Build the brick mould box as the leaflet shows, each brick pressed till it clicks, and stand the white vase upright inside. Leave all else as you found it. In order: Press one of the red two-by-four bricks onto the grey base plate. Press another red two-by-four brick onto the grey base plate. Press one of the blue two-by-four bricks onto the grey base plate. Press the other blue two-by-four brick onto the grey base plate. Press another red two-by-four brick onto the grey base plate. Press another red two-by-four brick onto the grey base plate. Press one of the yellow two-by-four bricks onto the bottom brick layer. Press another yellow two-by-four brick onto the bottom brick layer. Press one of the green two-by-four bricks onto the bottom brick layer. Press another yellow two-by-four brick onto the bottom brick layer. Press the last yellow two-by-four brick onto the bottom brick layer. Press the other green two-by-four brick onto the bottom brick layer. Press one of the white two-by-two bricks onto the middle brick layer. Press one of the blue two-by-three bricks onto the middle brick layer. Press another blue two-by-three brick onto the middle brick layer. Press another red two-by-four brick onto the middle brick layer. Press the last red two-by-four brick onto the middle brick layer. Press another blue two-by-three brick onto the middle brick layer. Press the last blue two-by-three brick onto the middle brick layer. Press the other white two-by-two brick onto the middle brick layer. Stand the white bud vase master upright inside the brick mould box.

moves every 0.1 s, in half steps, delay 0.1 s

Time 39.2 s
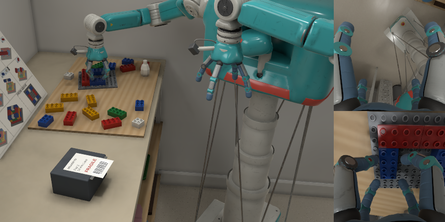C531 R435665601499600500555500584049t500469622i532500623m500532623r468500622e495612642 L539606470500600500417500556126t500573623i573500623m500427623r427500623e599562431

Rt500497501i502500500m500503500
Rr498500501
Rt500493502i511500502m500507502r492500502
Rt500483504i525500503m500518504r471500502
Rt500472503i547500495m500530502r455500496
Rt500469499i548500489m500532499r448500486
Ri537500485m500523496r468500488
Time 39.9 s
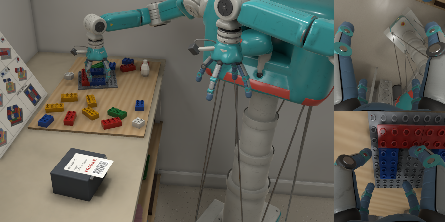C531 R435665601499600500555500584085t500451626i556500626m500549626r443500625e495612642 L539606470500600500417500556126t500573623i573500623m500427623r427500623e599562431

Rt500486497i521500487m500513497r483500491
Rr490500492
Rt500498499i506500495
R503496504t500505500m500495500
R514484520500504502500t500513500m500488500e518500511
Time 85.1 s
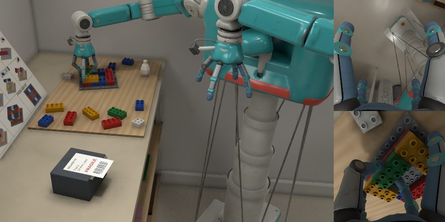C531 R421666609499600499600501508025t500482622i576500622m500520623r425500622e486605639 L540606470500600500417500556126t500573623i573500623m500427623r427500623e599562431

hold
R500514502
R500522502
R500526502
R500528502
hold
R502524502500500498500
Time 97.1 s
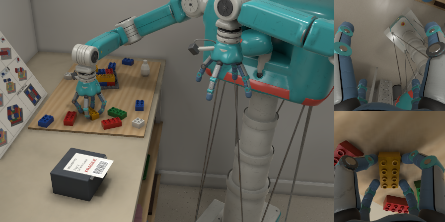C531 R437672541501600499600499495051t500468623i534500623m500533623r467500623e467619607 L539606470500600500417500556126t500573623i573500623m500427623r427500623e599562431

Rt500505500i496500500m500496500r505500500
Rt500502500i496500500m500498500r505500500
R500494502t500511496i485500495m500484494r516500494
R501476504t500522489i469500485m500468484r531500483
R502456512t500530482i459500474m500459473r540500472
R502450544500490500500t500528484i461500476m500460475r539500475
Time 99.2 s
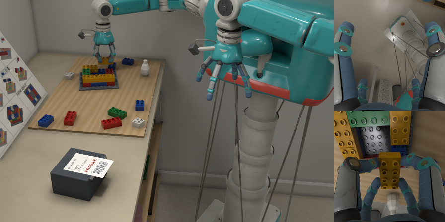C531 R440656622500600499558501582040t500474622i529500622m500528622r473500622e506600652 L539606470500600500417500556126t500573623i573500623m500427623r427500623e599562431

R499528506
R500512500
hold
hold
R500498500
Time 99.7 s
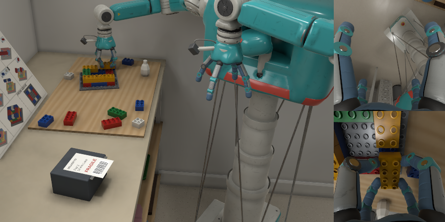C531 R440663625500600499556501583040t500474622i529500622m500528622r473500622e507602651 L539607470500600500417500556126t500573623i573500623m500427623r427500623e599562431

hold
R500498500
R493500495502500502500
R488504492505500503500
R491508494504498501500
R495512497
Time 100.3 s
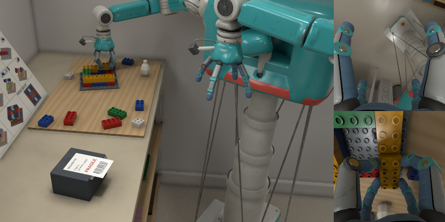C531 R439664624499600502555499583040t500474622i529500622m500528622r473500622e505602650 L539607470500600500417500556126t500573623i573500623m500427623r427500623e599562431

R498514500500500500500
R500514502i462501476r538501476
R500522502i462501476r538501476
R500526502t500526486i462501476r538501476
Rt500527485r538500475
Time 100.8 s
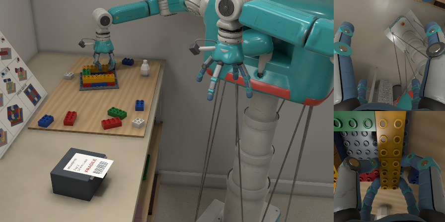C531 R438666624499600502555499583040t500475622i529500622m500528622r473500622e504603650 L540606470500600500417500556126t500573623i573500623m500427623r427500623e599562431

hold
hold
R502510502t500514494i478500491m500478491r522500491
R502500502t500499500i499500500m500499500r501500500
R502496502t500499500i501500500m500501500r499500500
R500492500t500498500i502500500m500502500r497500500
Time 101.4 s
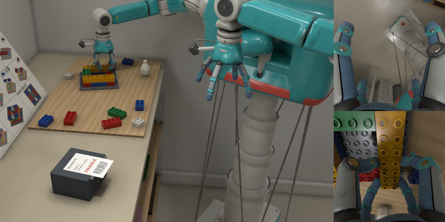C531 R438666624499600502555499583043t500473622i530500622m500529622r472500622e505603650 L539607470500600500417500556126t500573623i573500623m500427623r427500623e599562431

R500476500t500497500i503500500m500503500r497500500
R500460500
R502470502i502500500m500502500r498500500
R502488502t500498500r498500500
Rt500497500m500502500r497500500
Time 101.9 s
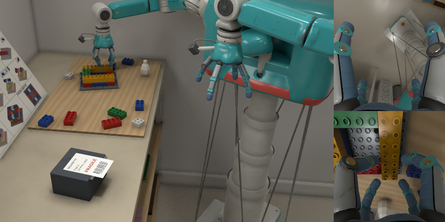C531 R438660624499600502555499583051t500468622i533500622m500533622r468500622e505600651 L539606470500600500417500556126t500573623i573500623m500427623r427500623e599562431

Rt500497501i501500501
R500498500m500502501r498500501
Rt500493502i508500502m500506502r492500502
Rt500483504i525500503m500518504r474500503
Rt500472503i548500494m500530502r452500494
Rt500468499i552500486m500532499r448500486
Ri540500483m500523497r466500488
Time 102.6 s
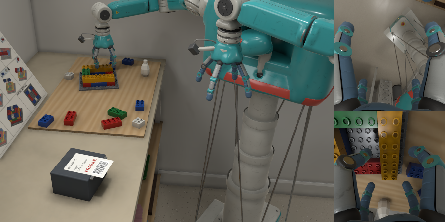C531 R438660624499600502555499583085t500451627i556500626m500549627r444500626e505600651 L539606470500600500417500556126t500573623i573500623m500427623r427500623e599562431

Rt500487497i520500488r483500491
Ri509500493m500505498r490500492
Rt500498499r494500495
R502496498t500504499m500497499
R504486489t500512500m500489500
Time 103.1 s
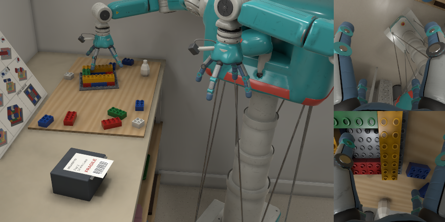C531 R438660624499600502555499583126t500427623i596500609m500572623r406500611e505600651 L539606470500600500417500556126t500573623i573500623m500427623r427500623e599562431

R508476474t500512500m500488500
R513474451t500511500m500489500r499500499
R520480431t500507500m500489500
R521486423t500505500m500489500
R521488423t500505500m500489500e475510486
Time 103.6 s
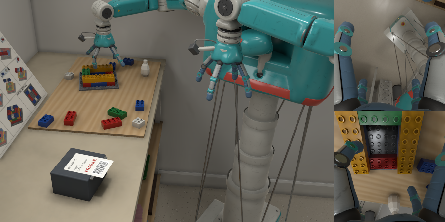C531 R441656613499600502555499583102t500442624i596500608m500557623r404500609e503599651 L539606470500600500417500556126t500573623i573500623m500427623r427500623e599562431

R523492423498498500500t500505500m500489500e472514483
R523494423t500507500m500489500e470512481
R523496423t500508500m500488500
R520498421t500508500m500488500
R521500423t500508500m500488500
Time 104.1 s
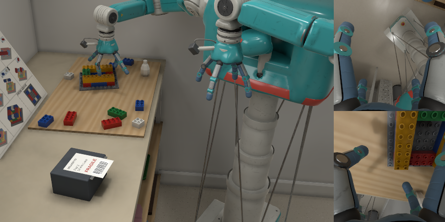C531 R448654589499600501554500584074t500452624i596500608m500540624r405500610e492602644 L539606470500600500417500556126t500573623i573500623m500427623r427500623e599562431

R523500423500498498500t500507500m500492500
R523502423t500511500m500494500
R521502423498498500500t500512500m500496500
R521504423m500498499
R521506423t500508497i499500501m500486495r500500499
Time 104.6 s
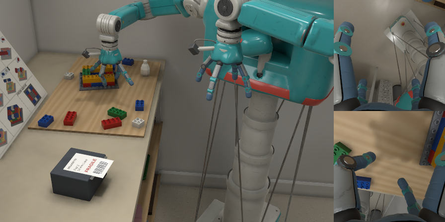C531 R453655570500600501553499585051t500465624i596500608m500529624r405500610e482604636 L539607470500600500417500556126t500573623i573500623m500427623r427500623e599562431

R523508423t500504500i499500500m500499500r499500499
R521508423t500508497i499500501m500490497r499500499
R520510429t500501501i500500499m500505502
R518514440i503500498r497500497
R513514457
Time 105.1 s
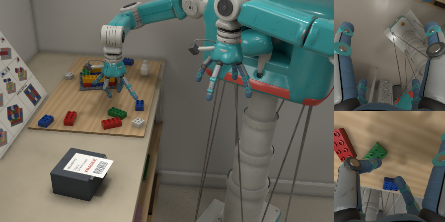C531 R459658549500600500553500585033t500475622i594500610m500521621r406500611e470609620 L539607470500600500417500556126t500573623i573500623m500427623r427500623e599562431

R508512474
R504506489i501500499r497500497
R502500498
hold
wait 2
R502518500500498500500
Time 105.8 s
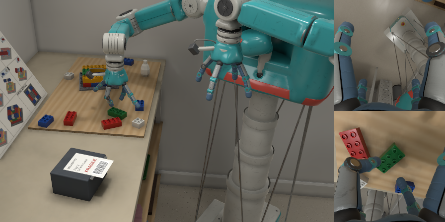C531 R461661542500600500553500585040t500473623i597500608m500527623r406500611e468614614 L539607470500600500417500556126t500573623i573500623m500427623r427500623e599562431

R502538498e512524498
R502542500
R502538502t500504500m500496500r497500498
R500524500t500505500m500495500
R500512500t500505500
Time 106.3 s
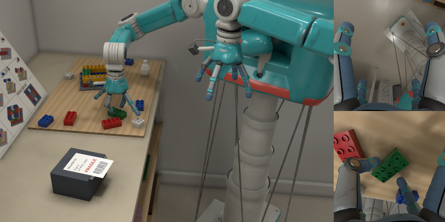C531 R461670542500600500553500585039t500474623i596500608m500527623r406500611e470618613 L539607470500600500417500556126t500573623i573500623m500427623r427500623e599562431

Rt500505500m500495500
Rt500505500m500495500
Rt500505500m500495500
R500494502t500511495i498500502m500484493r502500502
R500476502t500521487i495500504m500469480r505500504
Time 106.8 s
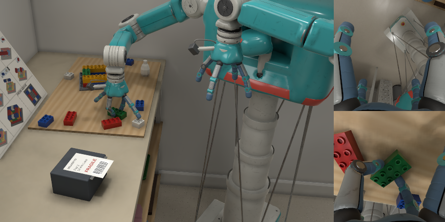C531 R461672542500600500552500585028t500480624i596500608m500522624r404500609e471619613 L539607470500600500417500556126t500573623i573500623m500427623r427500623e599562431

R499456506500502498500t500529479m500460467
R492448536500508498500t500527480i495500504m500461468r505500504
R486450570500516500500t500528481i495500504m500460468r505500504e518456564
R482456593498526500500i495500504r505500504e539458580
R480464603500534500500i494500504r506500504e554466586
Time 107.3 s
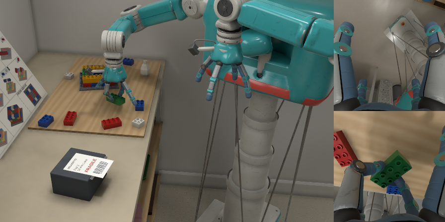C531 R458661552501600500560500580024t500482622i590500614m500520623r410500614e471611620 L539607470500600500417500556126t500573623i573500623m500427623r427500623e599562431

R478470606500538500500i494500504m500460469r506500504
R477474606500540500500t500527482i494500504r505500503
R477478606502542502500i494500503r505500503
R477480606502542502500
R477488606500542500500i497500502m500460468r504500502
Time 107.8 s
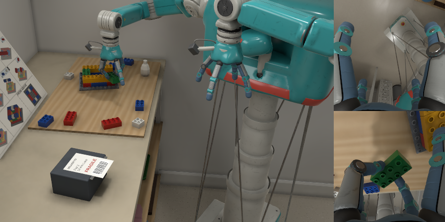C531 R452654581500600499585500552024t500482622i581500619m500520623r418500619e488605641 L539606470500600500417500556126t500573623i573500623m500427623r427500623e599562431

R479498607500540500500i496500502
R478506606502536500500
R479512599502532500500i498500501r503500501
R483518574500520500500i498500500
R490522547500508502500
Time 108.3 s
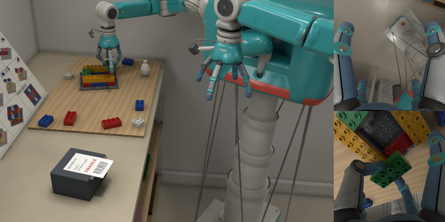C531 R446656610500600499598500520024t500482622i577500621m500520623r423500621e506604650 L539606470500600500417500556126t500573623i573500623m500427623r427500623e599562431

R496516521i498500500r502500501
R499508504
hold
R500500500
hold
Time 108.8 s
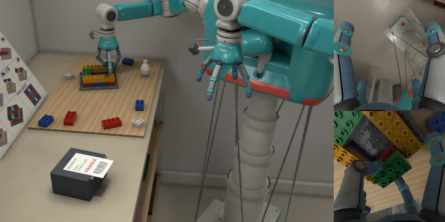C531 R445658613499600500598501519024t500482622i575500622m500520623r425500622e507605650 L539606470500600500417500556126t500573623i573500623m500427623r427500623e599562431

hold
R500502498510500498500
R500506498518498499500
R498508498514498499500
R500510500
R502506498
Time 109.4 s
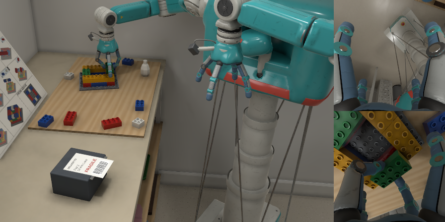C531 R445660613500600509598498520024t500482622i575500622m500520623r425500622e504604650 L539607470500600500417500556126t500573623i573500623m500427623r427500623e599562431

R503502495498500498500
R502506498491500497500
R499514504485500497500
R499516506
R501516504496500501500
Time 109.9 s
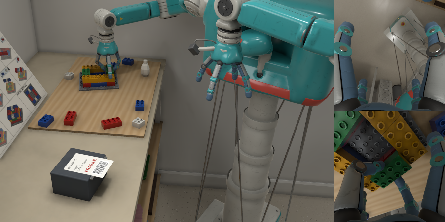C531 R445663613502600502598497520024t500482622i575500622m500520623r425500622e505606649 L539607470500600500417500556126t500573623i573500623m500427623r427500623e599562431

R500512502
R500508500
hold
hold
R500514500
R500520500
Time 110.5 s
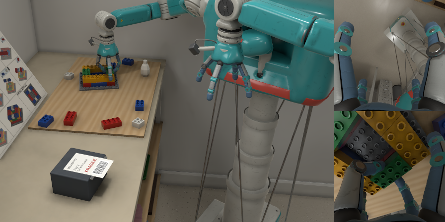C531 R445665613501600501598498520024t500482622i575500622m500520623r425500622e505607649 L540606470500600500417500556126t500573623i573500623m500427623r427500623e599562431

R500524500
R500528502
Rt500527482m500460470
hold
hold
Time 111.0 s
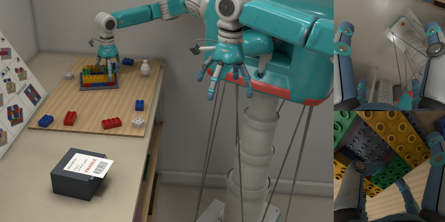C531 R444666613501600501598499520024t500483621i575500622m500521622r425500622e505608649 L540607470500600500417500556126t500573623i573500623m500427623r427500623e599562431

R502510502t500514493m500476489
R502498502t500499500m500499500
R500496502t500499500m500501500
R500492500t500498500m500502500
R500472500e498496500
R494452501500502500500i501500499m500499499r499500499
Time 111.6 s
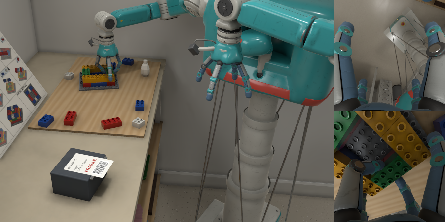C531 R445666613502600501598498520030t500480622i575500622m500523623r425500622e505607649 L539607470500600500417500556126t500573623i573500623m500427623r427500623e599562431

R460454503500512500500t500496500i507500497m500503500r493500497
R423466504500522500500t500494501i513500493r487500493
R403480503498528500500t500494501i516500491m500504501r486500492
R401490504498532502500i513500492r489500493
R403496505500536502500r491500493
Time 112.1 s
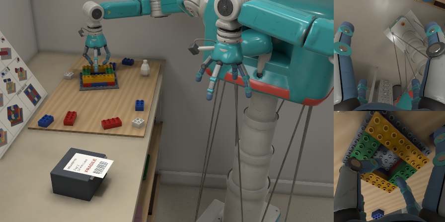C531 R430656613502600500600498506037t500475622i585500616m500526623r415500617e494604645 L539606470500600500417500556126t500573623i573500623m500427623r427500623e599562431

R406502507500534502500i506500495r493500494
R414512505501530504500t500499500
R426522505501524504500r498500498
R448524503500514502500
R470522503
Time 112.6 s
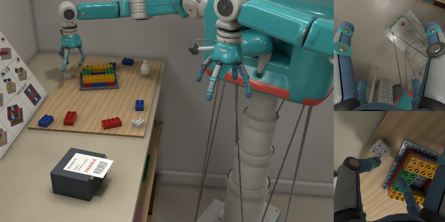C531 R406659614500600499597499477040t500473623i595500609m500527623r408500612e476603631 L539607470500600500417500556126t500573623i573500623m500427623r427500623e599562431

R488512502r495500496
hold
R500500502
R500500502500502500500
hold
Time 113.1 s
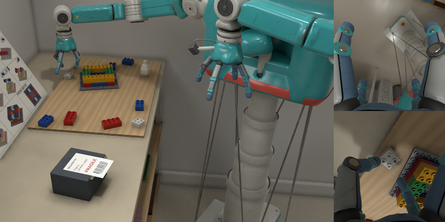C531 R401663615500600500597500475041t500473623i596500609m500527623r405500610e472604626 L539606470500600500417500556126t500573623i573500623m500427623r427500623e599562431

hold
R500514502
R499530504
R497536505498500500500
R498534502t500503500m500496500
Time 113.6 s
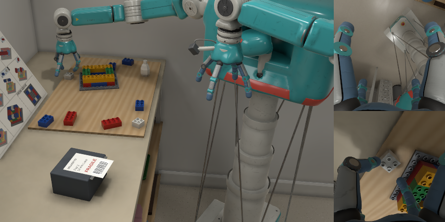C531 R401667615500600500597499474041t500473623i596500609m500527623r404500609e472607625 L539606470500600500417500556126t500573623i573500623m500427623r427500623e599562431

R502524500t500504500m500495500
R502512500m500495500
R500504500t500504501m500495500
Rt500504501m500495500
Rt500504500m500495500
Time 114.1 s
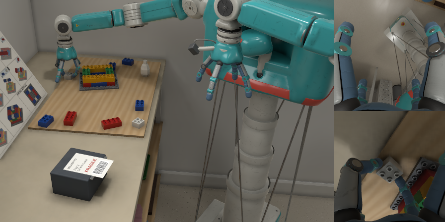C531 R401672615500600499597500474032t500477623i596500609m500522623r404500609e472608624 L539606470500600500417500556126t500573623i573500623m500427623r427500623e599562431

R500492502t500502499m500498499e502506498
R502474502t500512494i498500502m500482491r501500501
R510454498500498500500t500523486i496500503m500468478r503500503
R529432491500484500500t500529480i495500504m500461468r506500505
R550424483500468500500t500528481i495500504m500462469r507500505
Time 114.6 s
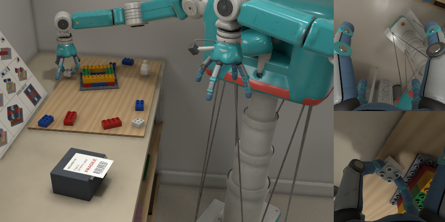C531 R402667615500600499597500474026t500480623i594500610m500519623r405500610e473607626 L539607470500600500417500556126t500573623i573500623m500427623r427500623e599562431

R569446477500452500500i495500504m500462470r506500504
R577472474500446502500t500527482i495500504r505500504e552496550
R563496478500456500500i494500504r506500504
R544510486500474500500i494500504
R523512492498488500500i494500503
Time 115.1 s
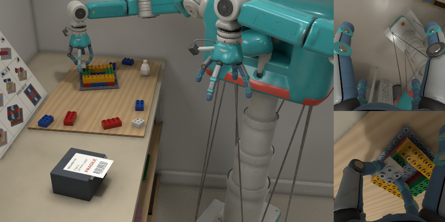C531 R418656609499600500599501514025t500481622i587500615m500519622r413500616e485603639 L539607470500600500417500556126t500573623i573500623m500427623r427500623e599562431

R508508497i494500503r504500502
R500504500500500498500i494500503r504500502
hold
Ri496500502r504500502
hold
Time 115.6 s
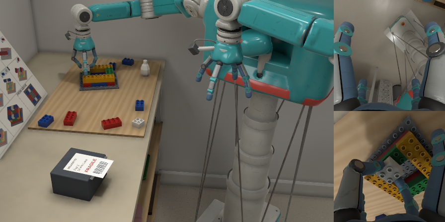C531 R421659608500600499598500519025t500481622i579500620m500519622r420500620e486604640 L539606470500600500417500556126t500573623i573500623m500427623r427500623e599562431

hold
R502500500i498500501r503500501
R502504498500498498500
R502508500
R500510500
R502510502
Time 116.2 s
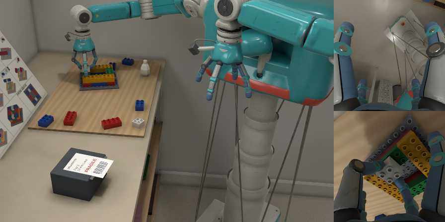C531 R421660608501600499598499520025t500481622i576500622m500519622r425500622e486605639 L539607470500600500417500556126t500573623i573500623m500427623r427500623e599562431

R502508502
hold
R500506502
hold
hold
R500510502
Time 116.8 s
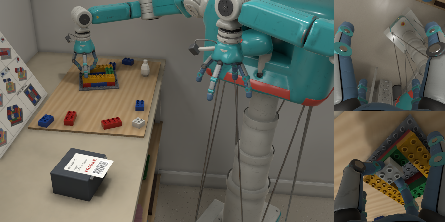C531 R422661608500600499598500520024t500481622i575500622m500519622r425500622e486605639 L540606470500600500417500556126t500573623i573500623m500427623r427500623e599562431

R500516502
R500520502
R500518502
R500518502t500526484
Rt500527483
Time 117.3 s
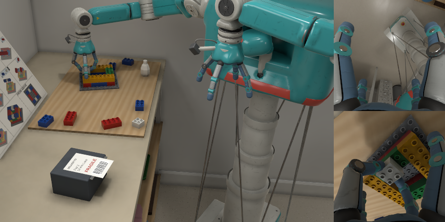C531 R421662608500600499598500520024t500481621i575500622m500519622r425500622e486605639 L540606470500600500417500556126t500573623i573500623m500427623r427500623e599562431

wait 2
R502508502t500514493m500477489
R502500502t500499500m500499500
R500498502t500499500m500501500
R500492502t500498500m500502500
R503470504
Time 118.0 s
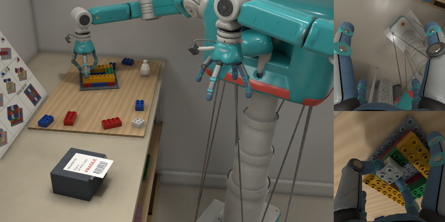C531 R421661608501600499598499520029t500479622i575500622m500521623r425500622e486605639 L539607470500600500417500556126t500573623i573500623m500427623r427500623e599562431

R508448513t500501499m500499499
R531456547500496500500t500495500i507500497m500506500r493500497
R556480583500492500500t500494501i511500494r488500494e569492546
R567502600500492500500i512500493m500507501r488500493e586502547
R565514602500492500500t500497501i511500493r489500493e586504539
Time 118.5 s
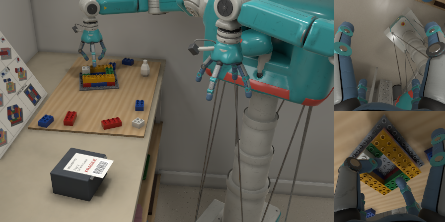C531 R430654621500600499597500523038t500474622i582500618m500526622r417500618e494601646 L539606470500600500417500556126t500573623i573500623m500427623r427500623e599562431

R560524593500490500500i510500493r490500493
R551528578500492500500t500499500i508500494r491500493e568514518
R537530556t500499500i506500495e547532504
R522528533502498500500e528528497
R510516512r498500498
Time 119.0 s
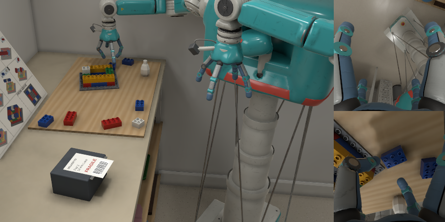C531 R443661641500600499596500529043t500472623i595500610m500528623r405500610e514605652 L539606470500600500417500556126t500573623i573500623m500427623r427500623e599562431

hold
hold
hold
R508486509500490500500t500502499m500497499
R517476517498478500500t500506498i497500502m500490497r500500499
R529482527498456500500t500502500i500500501m500496499r498500498e534502506
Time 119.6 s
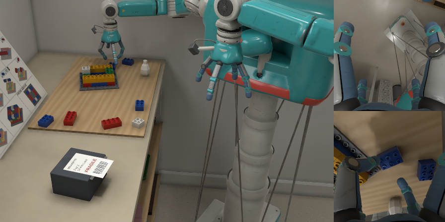C531 R444661643500600500595500532043t500472623i596500609m500528623r406500610e516605653 L539607470500600500417500556126t500573623i573500623m500427623r427500623e599562431

R537492536500438500500t500506498i497500502m500490497r500500499e540522499
R539500538500430500500t500497502i502500499m500505502r497500497e542520498
R539502536500428500500e541510501
R537504534500432500500t500496502r497500497e536508499
R532508531498442500500e533504500
